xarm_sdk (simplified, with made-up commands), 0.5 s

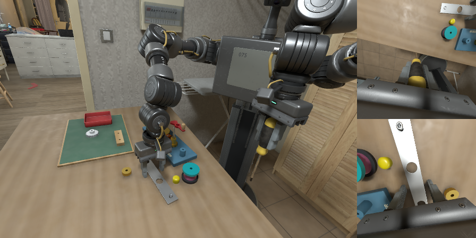R 612 -145 12, 0 0 -100, 92 -38 0, 54. L 520 146 224, 0 0 -100, -52 -85 0, 29. Base. Camera 958 156 462, -75 -47 -47, -56 82 8
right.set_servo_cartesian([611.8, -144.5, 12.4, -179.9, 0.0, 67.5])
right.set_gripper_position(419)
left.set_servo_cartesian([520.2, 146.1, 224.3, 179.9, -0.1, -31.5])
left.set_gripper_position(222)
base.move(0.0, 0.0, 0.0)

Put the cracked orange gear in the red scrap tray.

right.set_servo_cartesian([563.0, -163.1, 86.7, -179.9, 0.0, 67.6])
right.set_gripper_position(349)
left.set_servo_cartesian([520.1, 146.1, 224.7, 179.9, -0.1, -31.5])
left.set_gripper_position(4)
